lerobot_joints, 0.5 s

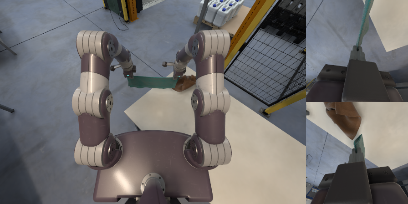R joints -4 55 -12 102 0 24 94, 553 -154 998, 20 2 -98, -98 0 -20, 4. L joints -5 49 -1 95 0 24 -85, 559 149 1002, 21 -1 -98, -98 0 -21, 4. Torso joints 810. Base. Head 0 62. Camera 8 0 1667, 47 0 -88, 0 -100 0
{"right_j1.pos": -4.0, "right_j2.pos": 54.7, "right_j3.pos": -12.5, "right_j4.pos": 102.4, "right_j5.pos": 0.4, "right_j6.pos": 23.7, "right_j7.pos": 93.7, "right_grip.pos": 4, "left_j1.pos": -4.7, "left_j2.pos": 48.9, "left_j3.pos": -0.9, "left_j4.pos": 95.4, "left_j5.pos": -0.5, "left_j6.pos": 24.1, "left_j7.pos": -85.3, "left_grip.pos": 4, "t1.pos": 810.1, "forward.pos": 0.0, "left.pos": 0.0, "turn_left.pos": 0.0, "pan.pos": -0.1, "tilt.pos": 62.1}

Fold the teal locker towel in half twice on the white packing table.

{"right_j1.pos": -3.8, "right_j2.pos": 54.5, "right_j3.pos": -12.4, "right_j4.pos": 102.8, "right_j5.pos": 0.2, "right_j6.pos": 23.3, "right_j7.pos": 93.7, "right_grip.pos": 0, "left_j1.pos": -4.9, "left_j2.pos": 48.6, "left_j3.pos": -0.8, "left_j4.pos": 95.8, "left_j5.pos": -1.1, "left_j6.pos": 23.7, "left_j7.pos": -84.5, "left_grip.pos": 0, "t1.pos": 810.2, "forward.pos": -2.3, "left.pos": -2.6, "turn_left.pos": -1.1, "pan.pos": -0.1, "tilt.pos": 62.1}
